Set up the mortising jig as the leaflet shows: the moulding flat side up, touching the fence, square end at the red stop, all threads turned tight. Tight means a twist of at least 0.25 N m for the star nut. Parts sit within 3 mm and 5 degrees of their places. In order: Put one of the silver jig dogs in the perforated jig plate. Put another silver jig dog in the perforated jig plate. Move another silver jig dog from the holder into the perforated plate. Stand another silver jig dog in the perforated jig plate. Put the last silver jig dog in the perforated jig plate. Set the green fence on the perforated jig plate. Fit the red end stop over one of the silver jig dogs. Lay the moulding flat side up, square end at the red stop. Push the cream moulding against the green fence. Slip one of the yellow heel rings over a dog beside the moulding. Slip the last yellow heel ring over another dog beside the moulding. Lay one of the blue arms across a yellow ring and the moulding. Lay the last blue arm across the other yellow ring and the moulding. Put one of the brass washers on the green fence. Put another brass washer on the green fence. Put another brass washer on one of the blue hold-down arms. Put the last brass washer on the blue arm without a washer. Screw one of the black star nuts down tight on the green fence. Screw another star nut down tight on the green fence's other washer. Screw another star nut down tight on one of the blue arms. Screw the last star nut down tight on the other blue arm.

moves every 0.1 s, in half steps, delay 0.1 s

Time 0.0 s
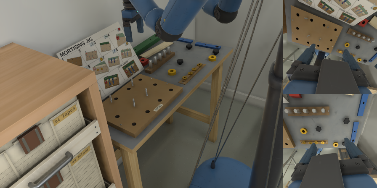C536 R547647608500600500547500588094e581610539 L480628538500600500547500588094e515593471

hold
R498500496 L501508496
R496502489500500500460 L503520490
R488506468500500500460 L513532472
R474506441500500500460 L523540449
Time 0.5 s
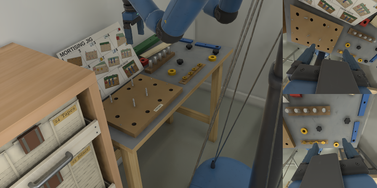C536 R546648606500600500547500588073e581610538 L480631537500600500547500588094e516594469

R462506412500500500468 L532546422
R454506390 L541546403
R454508390 L547546393
R460508405 L548542391
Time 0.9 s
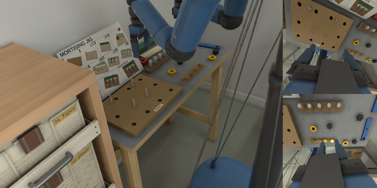C536 R537649586500600500547500588034e583613527 L488641519500600500547500588094e523605455

R471506436 L547536393
R486506467 L547528393
R495506488 L546522394
L546516394
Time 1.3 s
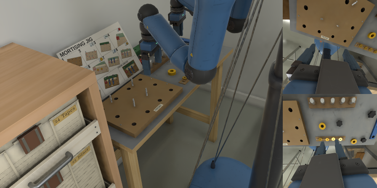C536 R532651574500600500547500588034e587614520 L499648495500600500547500588094e535613431

L547512393
L547508393
L547506393
L547504393
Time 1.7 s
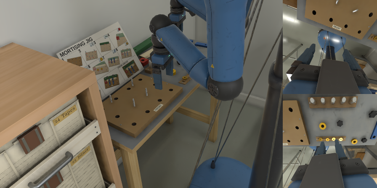C536 R532651574500600500547500588034e587614520 L509651472500600500547500588094e548614409

L547500393
L547500393
L547500393
L546498394
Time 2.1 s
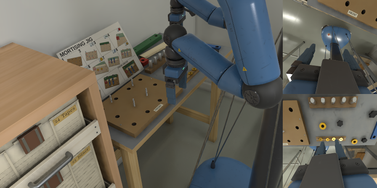C536 R532651574500600500547500588034e587614520 L519651448500600500547500588094e566606388

L542498404
L535498419
L524496444
L515498470
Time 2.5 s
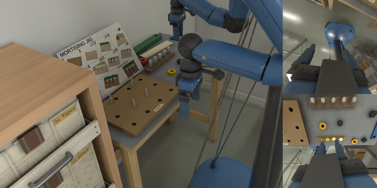C536 R532651574500600500547500588034e587614520 L528651428500600500547499588094e592591383

L505498488
hold
hold
hold
